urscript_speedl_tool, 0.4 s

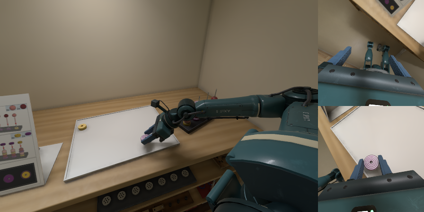R -52 388 401, -70 71 10, 15 0 99, 41. L -363 125 53, 0 100 0, 75 0 66, 110. Base. Head -41 31. Camera 448, 0 51 86, 100 0 0

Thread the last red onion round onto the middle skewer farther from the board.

speedl(in_tool([-0.055, 0.114, -0.183, -0.30, 0.02, 0.29]), a=5) # right
rq_move(175) # right
speedl(in_tool([0.000, 0.000, 0.000, 0.00, 0.00, 0.00]), a=5) # left
rq_move(0) # left
set_base([0.000, 0.000, 0.000])
set_head([0.00, 0.00])
